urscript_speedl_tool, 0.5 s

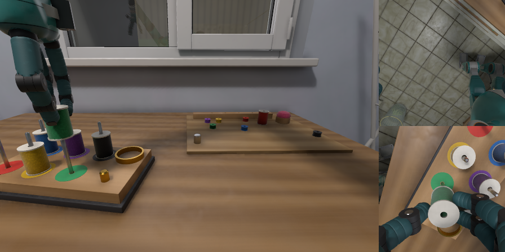R -191 58 229, 0 100 0, -45 0 90, 23, tips 0 -20 146, 12 19 147, -12 20 147. L -467 -286 -78, 0 100 0, 83 0 56, 126, tips 0 75 145, 12 -74 147, -12 -74 147. Base. Head -34 20. Camera 194, 0 34 94, 100 0 0

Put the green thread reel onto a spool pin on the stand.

speedl(in_tool([-0.001, -0.002, 0.111, -0.02, -0.01, 0.00]), a=5) # right
rq_move(239) # right
set_thumb([0.000, 0.000, 0.000]) # right
set_index([0.000, 0.000, 0.000]) # right
set_middle([0.000, 0.000, 0.000]) # right
speedl(in_tool([0.000, 0.000, 0.000, 0.00, 0.00, 0.00]), a=5) # left
rq_move(0) # left
set_thumb([0.000, 0.000, 0.000]) # left
set_index([0.000, 0.000, 0.000]) # left
set_middle([0.000, 0.000, 0.000]) # left
set_base([0.000, 0.000, 0.000])
set_head([0.00, 0.00])
